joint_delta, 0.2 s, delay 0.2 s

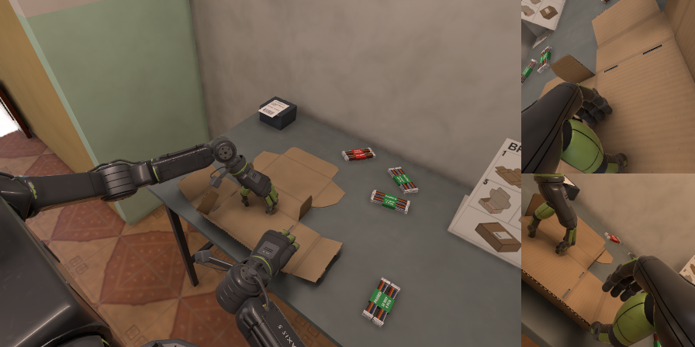R joints 46 54 -71 136 7 -73 71, 433 -137 110, 34 7 -94, 92 19 35, 43, tips 15 18 125, 21 76 126, 4 76 126, -12 77 122, -28 79 110. L joints 52 13 -45 61 65 -68 -43, 580 43 17, 1 1 -100, -36 93 0, 56, tips 14 -12 125, 21 -83 125, 4 -81 125, -13 -83 122, -28 -85 110. Torso joints 398. Base. Camera 118 -364 759, 55 47 -70, 65 -76 0

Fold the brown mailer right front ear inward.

R442520486515380531543499t500501500i500499500r500500500l500500500 L483500502486507516476499t498498501i500500501m500498501r500500500l500501500
